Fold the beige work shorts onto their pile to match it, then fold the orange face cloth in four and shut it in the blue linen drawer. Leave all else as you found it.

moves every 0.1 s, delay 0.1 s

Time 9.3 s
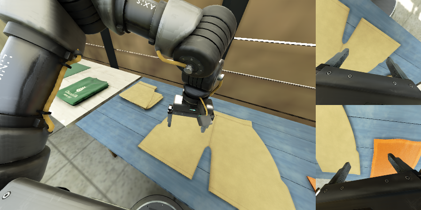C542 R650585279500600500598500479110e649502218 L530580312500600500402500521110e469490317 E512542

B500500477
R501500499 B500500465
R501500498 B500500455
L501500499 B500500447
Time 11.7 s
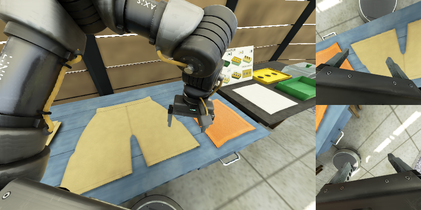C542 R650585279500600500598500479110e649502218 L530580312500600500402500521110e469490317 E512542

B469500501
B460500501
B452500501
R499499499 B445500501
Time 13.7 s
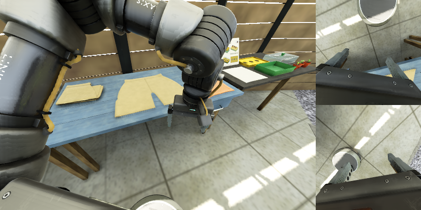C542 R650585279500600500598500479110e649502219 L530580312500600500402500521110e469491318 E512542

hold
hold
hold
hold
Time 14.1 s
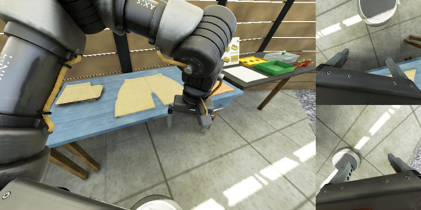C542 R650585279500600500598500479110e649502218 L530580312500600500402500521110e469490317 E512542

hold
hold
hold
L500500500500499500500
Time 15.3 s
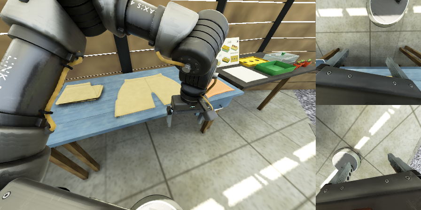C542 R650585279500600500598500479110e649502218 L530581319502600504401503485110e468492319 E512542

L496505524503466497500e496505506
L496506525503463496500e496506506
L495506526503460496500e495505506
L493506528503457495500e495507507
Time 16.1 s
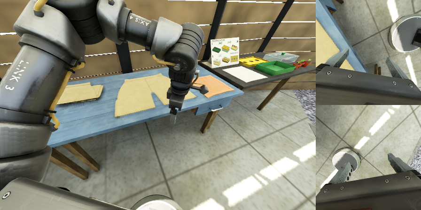C542 R650585279500600500598500479110e649502218 L524587343504598517481517403110e463497325 E512542

L486507532505453492500e494507507
L485507531505454491500e493508507
L484507531505454491500e493508507
L483507529506456491500e494507506
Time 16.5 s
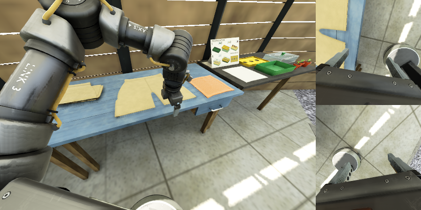C542 R650585279500600500598500479110e649502218 L518590356501597525546522414110e461500328 E512542

L482507528506457490500e494507506
L482507526506459490500e494507506
L482506525506461490500e495506505
L482506523506465491500e496506505
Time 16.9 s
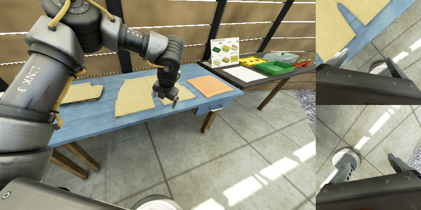C542 R650585279500600500598500479110e649502218 L511593367497594533588518456110e458503330 E512542

L483506521506467492500e495506504
L484505518506471492500e496506504
L486504516506474493500e496505503
L487503513505477493500e496504503
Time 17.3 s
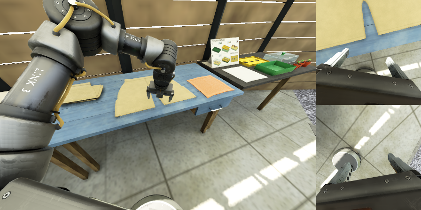C542 R650585279500600500598500479110e649502218 L504595375493592538600508499110e456506332 E512542

L489503511504481494500e497503502
L491502509503486496500
L494501506502490497500
L496501504502493498500
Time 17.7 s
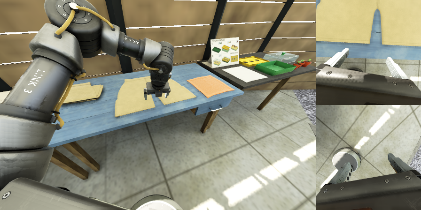C542 R650585279500600500598500479110e649502218 L501596379490591540598501521110e455507333 E512542

hold
hold
hold
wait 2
R499502499501499501500
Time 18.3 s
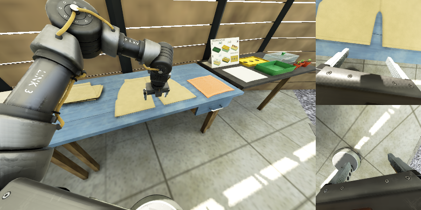C542 R650585279500600500598500479110e649502218 L500596379490591541597500524110e455507333 E512542

R499504498502498503500
R498506498503496504500
R497508498504495505500
R495511498505493506500
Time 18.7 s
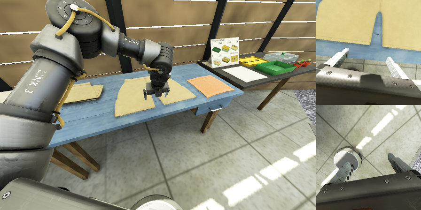C542 R649587278495600504598506484110e651506214 L500596379490591541597500524110e455507333 E512542

R492513499506492508500
R490515501507490509500
R486517503509488510500
R482518507511486510500
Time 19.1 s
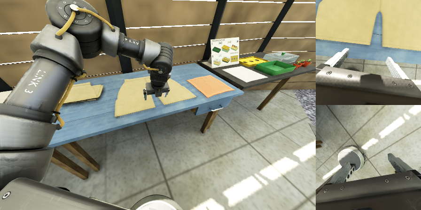C542 R646594278481597512598519499110e655518208 L500596379490591541597500524110e455507333 E512542

R477519511512483511500
R472519515513481511500e512545495
R465518520516479512500e511551500
R460515526518477511500e510555508
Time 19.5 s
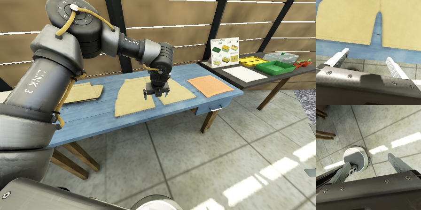C542 R634602284461589523590531529110e660537206 L500596379490591541597500524110e455507333 E512542

R454511530519474510500
R446507533521472510500e505552526
R440502535523470510500e502548534
R436498534522470509500e499541542 L499500500
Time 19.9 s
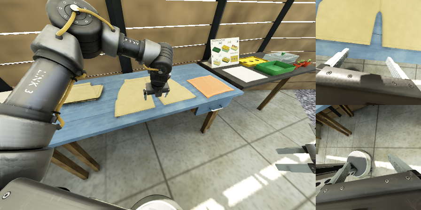C542 R613605297439575528566528569110e662559216 L500596379490591541597500524110e455507333 E512542

R432495531521470507500e496536551
R430491527520470506500e492529557
R428487523520468504500e488521563
R427483518521467502500e485509566
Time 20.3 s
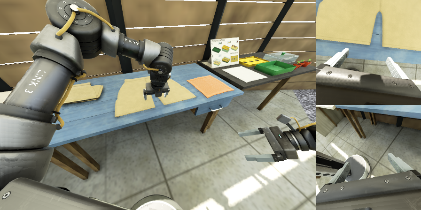C542 R585602309423562517527507596110e659571240 L500596379490591541597500524110e455507333 E512542

R428481512521466501500e481498569
R431481505521466499500e476491569
R434481500521466497500e472482567
R439483495521466495500e468473564
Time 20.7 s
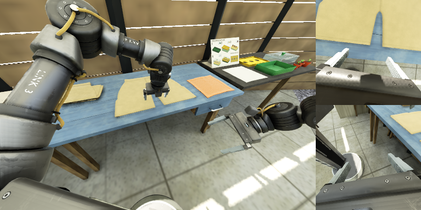C542 R556594312421561496478478595110e650568268 L500596379490591541597500524110e455507333 E512542

R446486490520466494500e466463559
R453490487519467492500e463457552
R459494485518467490500e458452548
R467497484517469489500e458450540
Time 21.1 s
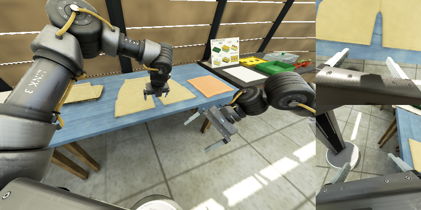C542 R536590307435573479435460564110e634551291 L500596379490591541597500524110e455507333 E512542

R475500485516471488500e457448531
R482502486515473487500e457447524
R489505488513474487500e455450518
R495505491512477486500e459450511
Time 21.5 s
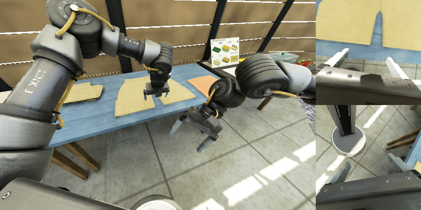C542 R528591301459588475410465524110e617530302 L500596379490591541597500524110e455507333 E512542

R500506494510479486500e460456507
R503506496509481487500e461458502
R505504498508484488500e465464499
R507503499507486488500e468468497
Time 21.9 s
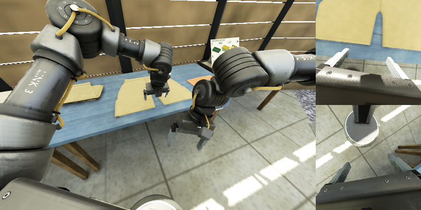C542 R528593300483596479402482495110e601513303 L500596379490591541597500524110e455507333 E512542

R508502500506488489500e471473496
R507502501505490491500e476478496
R506501501504493493500e480483496
R506501501503495494500e485487496
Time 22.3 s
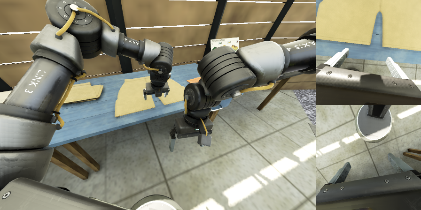C542 R531594300499599485402496479110e591503302 L500596379490591541597500524110e455507333 E512542

R504500501502496496500e490491497
Re494495498
hold
R501500500
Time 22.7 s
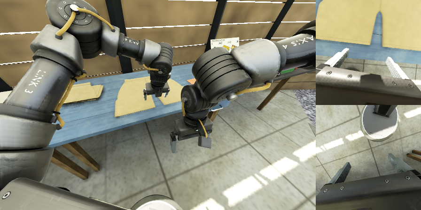C542 R532594300503599487403500476110e588501301 L500596379490591541597500524110e455507333 E512542

hold
hold
B500500502
B500500510
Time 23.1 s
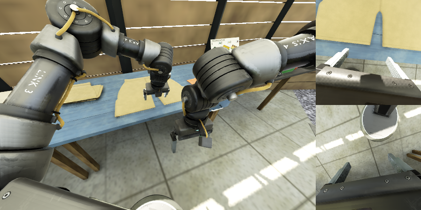C542 R533594300503599487403500476110e588501301 L500596379490591541597500524110e455507333 E512542

B500500523
R498500500 L498500500 B500500537
B500500550
B500500560
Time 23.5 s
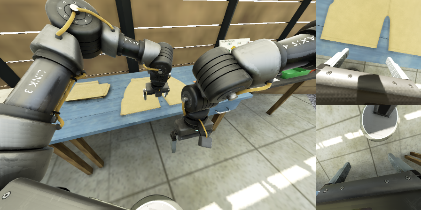C542 R532594300503599487403500476110e588501301 L500596379490591541597500524110e455507333 E512542

L499500500 B500500570
L499500500 B500500575
R499499500 B500500578
B500500578
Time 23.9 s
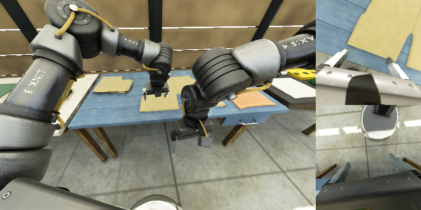C542 R532594300503599487403500476110e588501301 L500596379490591541597500524110e454507333 E512542

B500500577
L500499499 B500500574
B500500566
B500500557
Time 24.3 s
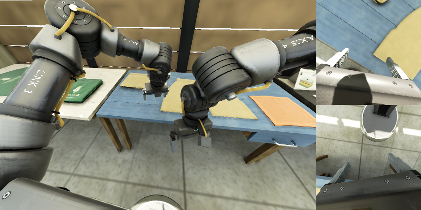C542 R532594300503599487403500476110e588501301 L500596379490591541597500524110e454507333 E512542

B500500545
L502500499 B500500533
R502500499 B500500520
L502500500 B501500507
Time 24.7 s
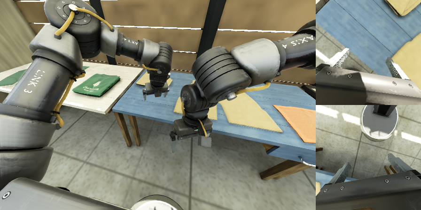C542 R532594300503599487403500476110e588501301 L500596379490591541597500524110e455507333 E512542

R502500500 L502499500 B507500500
L502500500 B516500499
B526500499
B535500500
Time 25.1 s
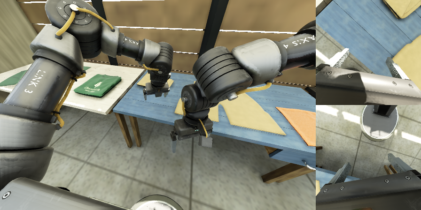C542 R532594301503599487403500476110e588501302 L500596379490590542597500524110e455507334 E512542

B543500500
B551500500
B557500500
B564500500
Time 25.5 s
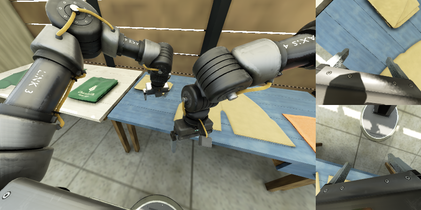C542 R533594301503599487403500476110e588501301 L500596379490590541597500524110e455507334 E512542

B567500501
B570500500
B572500500
B573500500
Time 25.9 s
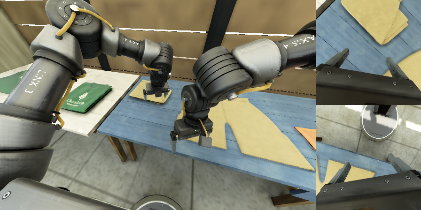C542 R533594300503599487403500476110e588501301 L500596379490591541597500524110e455507333 E512542

B572500501
B570500501
B566500500
B562500500
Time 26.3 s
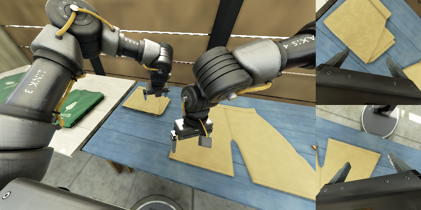C542 R532594300503599486403500476110e588501300 L500596379490591541597500524110e455507333 E512542

B555500500
B548500501
B540500500
B532500500
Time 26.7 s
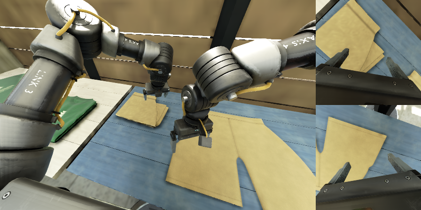C542 R532594300503599486403500476110e588501300 L500596379490591541597500524110e455507333 E512542

B522500500
L500498498 B513500500
B504500497
B500500488
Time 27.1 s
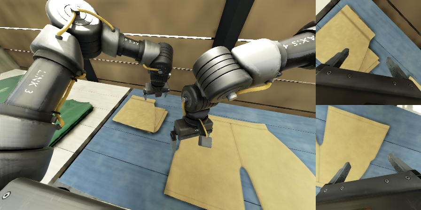C542 R532594300503599486403500476110e588501300 L500596379490591541597500524110e455507333 E512542

B499500472
R501500499 L502499499 B500500456
B500500443
L503500500 B500500434
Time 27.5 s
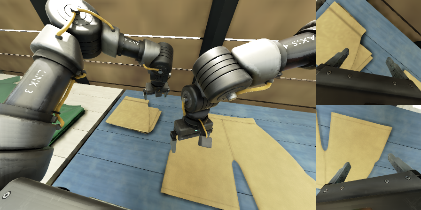C542 R533594300503599487403500476110e588501300 L500596379490591541597500524110e455507333 E512542

R501500499 B500500427
L501499499 B500500424
B500500425
B500500430
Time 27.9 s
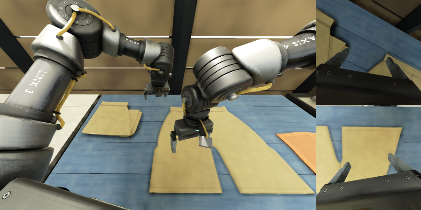C542 R533594300503599487403500476110e588501301 L501596379490591541597500524110e455507333 E512542

B500500438
B500500449
L498500499 B500500463
L498500500 B500500478
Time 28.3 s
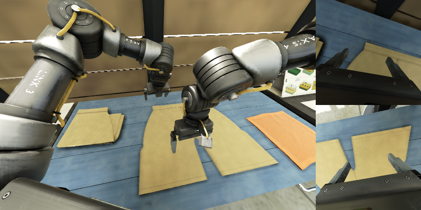C542 R533594300503599487403500476110e588501301 L501596379490591541597500524110e455507333 E512542

L497500501
R498500501 L497500501
hold
hold
